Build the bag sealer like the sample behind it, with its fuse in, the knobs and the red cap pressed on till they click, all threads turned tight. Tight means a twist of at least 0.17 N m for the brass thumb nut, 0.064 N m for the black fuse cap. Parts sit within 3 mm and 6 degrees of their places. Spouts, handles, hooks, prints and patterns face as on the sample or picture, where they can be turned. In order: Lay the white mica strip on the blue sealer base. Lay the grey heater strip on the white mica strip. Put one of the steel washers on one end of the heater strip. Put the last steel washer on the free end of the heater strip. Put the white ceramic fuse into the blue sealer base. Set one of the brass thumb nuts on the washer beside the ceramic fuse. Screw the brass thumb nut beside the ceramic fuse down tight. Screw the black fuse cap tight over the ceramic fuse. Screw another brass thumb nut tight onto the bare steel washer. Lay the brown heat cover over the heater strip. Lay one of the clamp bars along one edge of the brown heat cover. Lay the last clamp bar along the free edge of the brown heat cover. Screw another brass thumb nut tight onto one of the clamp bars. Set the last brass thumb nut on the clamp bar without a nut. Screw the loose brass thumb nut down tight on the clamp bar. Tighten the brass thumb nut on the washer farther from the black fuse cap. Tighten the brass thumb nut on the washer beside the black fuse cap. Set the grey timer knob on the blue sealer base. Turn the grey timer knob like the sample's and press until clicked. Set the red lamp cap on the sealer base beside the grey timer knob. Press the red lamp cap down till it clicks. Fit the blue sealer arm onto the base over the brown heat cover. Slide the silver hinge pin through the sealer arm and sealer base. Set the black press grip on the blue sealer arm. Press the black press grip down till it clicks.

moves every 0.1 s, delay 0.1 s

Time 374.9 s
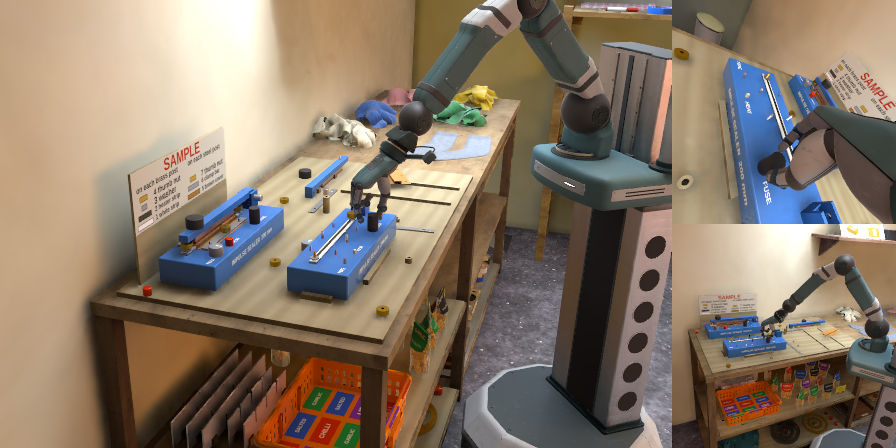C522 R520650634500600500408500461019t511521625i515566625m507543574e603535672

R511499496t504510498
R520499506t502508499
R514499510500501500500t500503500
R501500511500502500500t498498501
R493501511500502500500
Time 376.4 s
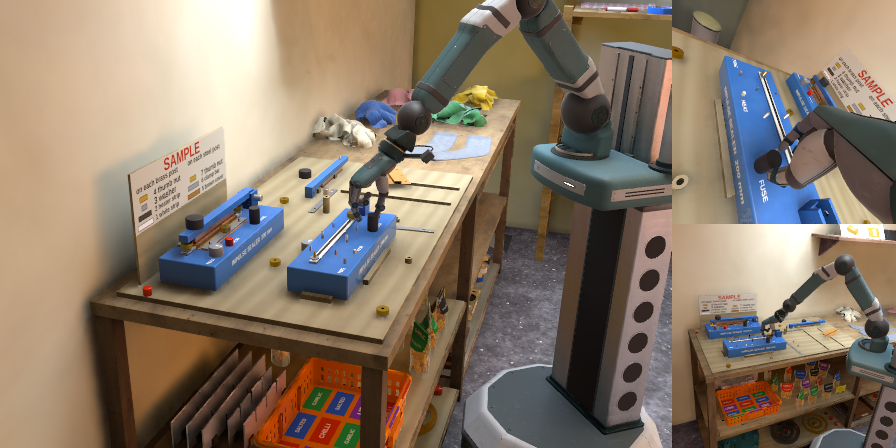C522 R519649636500600500407500462017t511523625i515567625m507543574e603535673

R502500486t510507499
R511500495t510510498
R519500505t505510498
R514499510t500502500
R501499510500502500500t497498501
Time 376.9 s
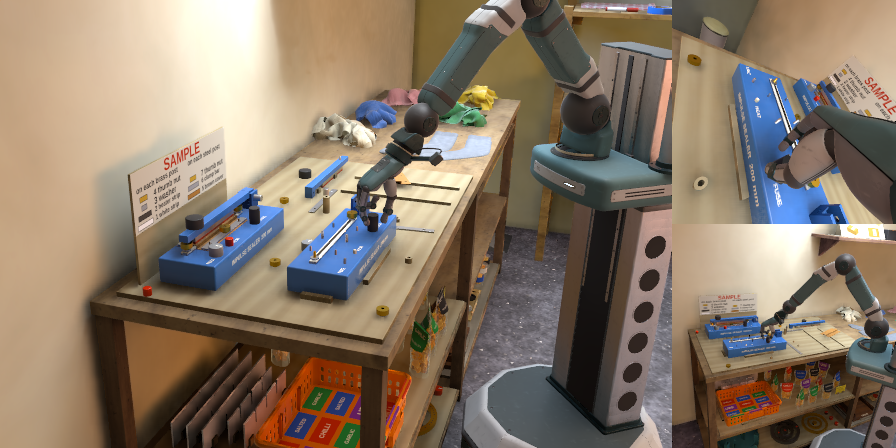C522 R524650632500600500408500460012t518529623i515567625m507543574e605533672

R493501511500503500500
R493501514500503500500i500498500
R497500517500503500500
R498500514500503499500i500496500
R489500504i500495499
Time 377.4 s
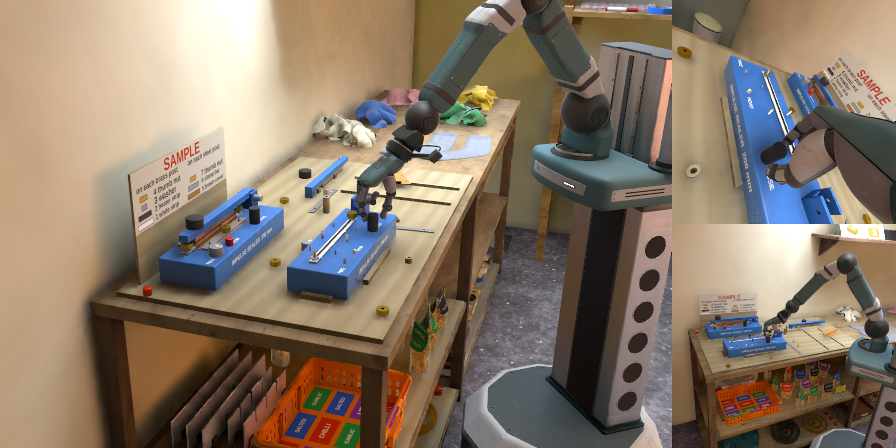C522 R523649638499600500407499464015t516527624i515571626m507543574e605533674

R479500494500500500500
R486500489500498500500i500499500
R500500489i500501500
R506499489500497501500
R506500487500497501500
